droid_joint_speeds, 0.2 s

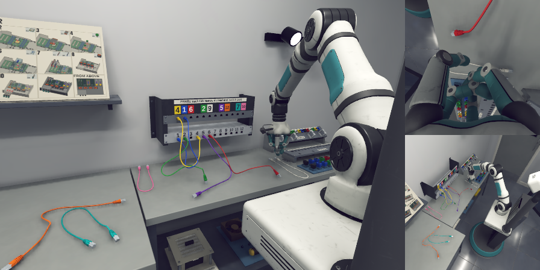R joints 27 37 90 -6 56 28, 568 -279 963, -8 -5 -100, 63 -78 -1, 20, tips 0 -22 145, -14 5 115, 10 14 147, -10 13 147, 21 7 90. Torso joints 703. Base. Camera -144 447 1308, 87 -40 -27, -41 -91 2

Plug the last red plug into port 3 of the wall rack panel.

[0.10, -0.16, 0.49, 0.38, -0.51, 0.17, 0.87, 0.000, -0.005, 0.000, 0.000, 0.000, 0.000, 0.000, 0.000, 0.000, 0.000, 0.000, 0.000, 0.000, 0.000, 0.000, 0.000, 0.000, 0.000, 0.00]
